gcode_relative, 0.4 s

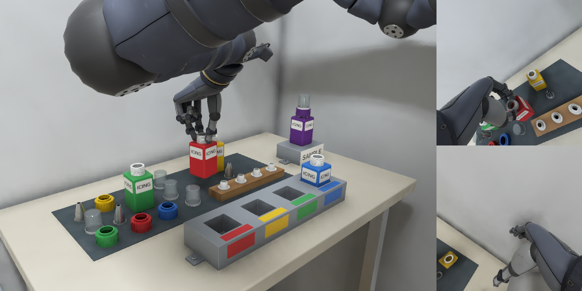R 681 -191 313, 0 0 -100, 100 0 0, 96, tips 15 -12 123, 21 106 124, 4 106 125, -13 107 122, -28 104 102. L 574 8 128, 0 0 -100, -100 3 0, 19, tips 15 -28 124, 25 -62 125, 6 -62 125, -10 -40 61, -21 -40 55. Camera 20 504 374, 67 -66 -34, -70 -72 0

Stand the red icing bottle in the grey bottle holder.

T2 G91 G1 X-79.4 Y51.7 Z20.1 A-0.2 B0.0 C-6.1 S3.7
T2 M100 (ring) 0.1 -1.0 -3.8
T2 M100 (little) -0.5 0.0 -3.0
